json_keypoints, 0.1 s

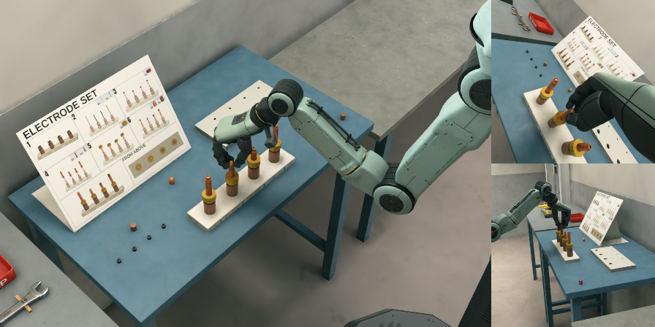R 595 158 143, 0 0 -100, 90 43 0, 5, tips 19 45 148, 30 71 150, 8 65 149, -13 52 67. Base. Camera -164 1037 1402, 43 -52 -74, -77 -63 0
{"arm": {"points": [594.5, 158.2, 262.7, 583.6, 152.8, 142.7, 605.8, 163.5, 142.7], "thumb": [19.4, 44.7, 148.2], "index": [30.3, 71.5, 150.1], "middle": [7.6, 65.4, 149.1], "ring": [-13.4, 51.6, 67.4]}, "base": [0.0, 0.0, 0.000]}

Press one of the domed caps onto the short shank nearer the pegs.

{"arm": {"points": [594.5, 158.2, 259.8, 585.7, 153.9, 139.8, 603.7, 162.5, 139.8], "thumb": [20.8, 61.2, 142.2], "index": [29.3, 61.6, 146.1], "middle": [7.6, 59.9, 146.0], "ring": [-13.3, 51.1, 67.5]}, "base": [-0.1, 0.0, 0.000]}
